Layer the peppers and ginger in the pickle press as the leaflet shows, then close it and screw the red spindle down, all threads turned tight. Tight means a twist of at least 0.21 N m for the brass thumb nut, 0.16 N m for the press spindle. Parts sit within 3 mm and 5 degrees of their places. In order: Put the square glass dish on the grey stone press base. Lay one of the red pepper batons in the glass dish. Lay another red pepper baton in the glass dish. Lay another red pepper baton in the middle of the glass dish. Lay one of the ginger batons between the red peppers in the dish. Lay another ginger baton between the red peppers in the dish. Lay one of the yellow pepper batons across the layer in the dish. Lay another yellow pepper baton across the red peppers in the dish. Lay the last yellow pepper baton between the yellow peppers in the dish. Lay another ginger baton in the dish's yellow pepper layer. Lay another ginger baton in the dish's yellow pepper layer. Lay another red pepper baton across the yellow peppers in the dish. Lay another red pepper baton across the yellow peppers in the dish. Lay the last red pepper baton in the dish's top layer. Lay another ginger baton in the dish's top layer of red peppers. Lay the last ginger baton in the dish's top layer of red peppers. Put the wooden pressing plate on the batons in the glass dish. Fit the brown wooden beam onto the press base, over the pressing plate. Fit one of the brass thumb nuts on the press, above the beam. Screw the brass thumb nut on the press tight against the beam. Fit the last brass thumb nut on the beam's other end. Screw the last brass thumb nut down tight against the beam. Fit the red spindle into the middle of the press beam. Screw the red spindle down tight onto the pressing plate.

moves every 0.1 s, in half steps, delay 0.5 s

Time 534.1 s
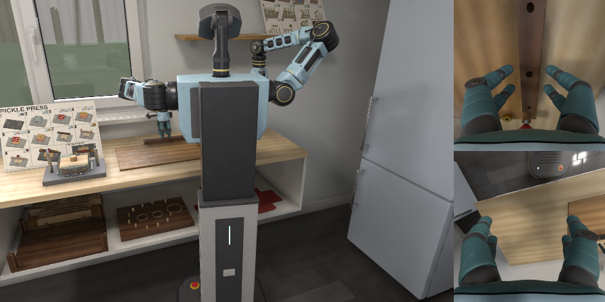C522 R537585629500600500401500485112t519434631i519566631m481566631r481434631e594516580 L415650670500600500463500593049t518533631i519467631m481467631r481533631e396573599

Lt500494500i500506500m500506500r500494500
Lt500488500i500512500m500512500r500488500
Lt500488500i500512500m500512500r500488500
L499498498498500501500t500497499i500505499m500505499r500495499
Lt500492497i500514496m500513496r500487496
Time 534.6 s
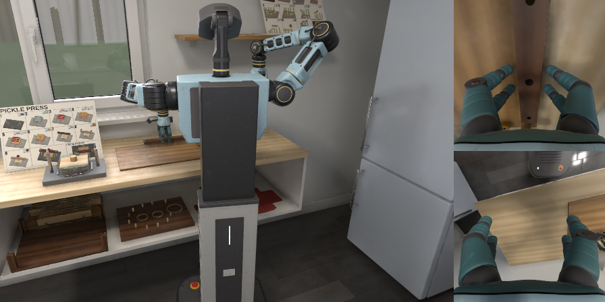C522 R537585629500600500401500485112t519434631i519566631m481566631r481434631e594516580 L415655670501600500463500593049t518533631i519467631m481467631r481533631e397575600

Lt500484494i500525490m500525490r500475490
L501498497t500480492i500531486m500531486r500470486
Lt500481493r500471487
Lm500529487
hold
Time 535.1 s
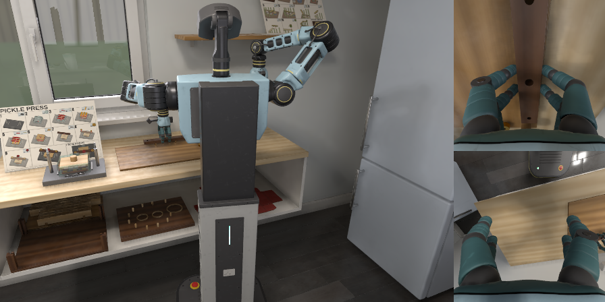C522 R537585629500600500401500485112t519434631i519566631m481566631r481434631e594516580 L415655670500600500463500593033t518524631i519476631m481476631r481524631e397575600

hold
L499486498
L499470498
L499440496
L497414492
L485398480
Re498500505 L469394464e451442462
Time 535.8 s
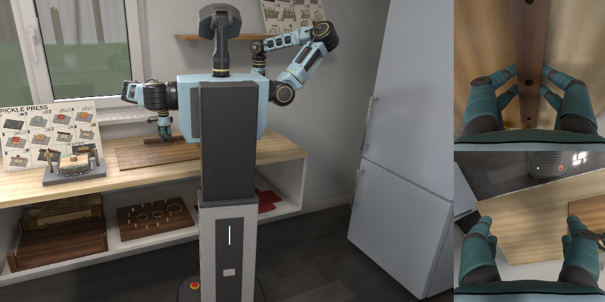C522 R537585629500600500401500485112t519434631i519566631m481566631r481434631e594516580 L415655670500600499463501593030t518523630i519477631m481477630r481523630e397575600

L444408437
L421428413500500500500
L407448395
L397458385
L396464381
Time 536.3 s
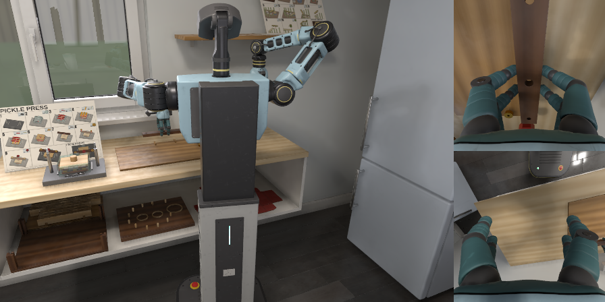C522 R537585629500600500401500485112t519434631i519566631m481566631r481434631e594516580 L414643669500600500463500593030t518523630i519477631m481477630r481523630e394570598

L396464381
L396464381
L396466381
L394466382
L394468382
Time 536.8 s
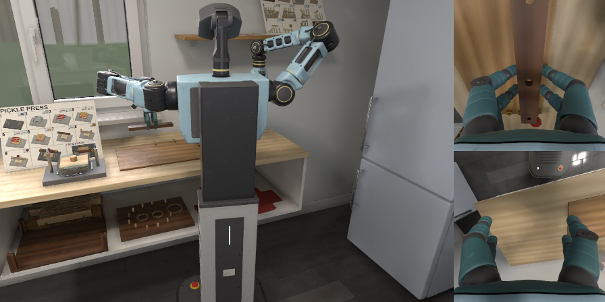C522 R537585629500600500401500484112t519434631i519566631m481566631r481434631e594516580 L399631653500600501463499593030t518523630i519477631m481477630r481523630e379563582

L394472382
L395478380
L393486380
L393492378
L393494378e517530401
